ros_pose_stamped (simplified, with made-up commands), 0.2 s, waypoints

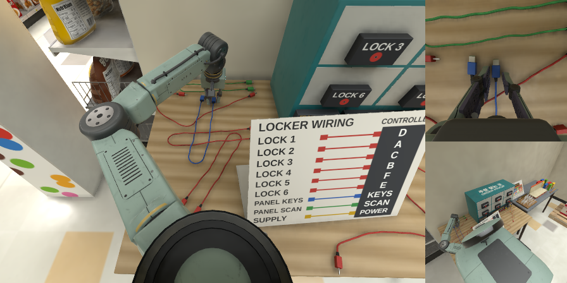R 850 -5 27, 23 -2 -97, -9 -100 0, 25. Base. Head 0 53. Camera 230 0 563, 60 0 -80, 0 -100 0
pose: {position: {x: 0.8501, y: -0.0054, z: 0.0271}, orientation: {x: 0.992, y: -0.043, z: 0.117, w: 0.004}}
gripper: {position: 0.0252}
base: {forward: 0.0000, left: 0.0000, turn_left: 0.000}
head: {pan: -0.001, tilt: 0.929}

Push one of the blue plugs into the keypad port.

pose: {position: {x: 0.8501, y: -0.0044, z: 0.0241}, orientation: {x: 0.992, y: -0.039, z: 0.117, w: 0.003}}
gripper: {position: 0.0003}
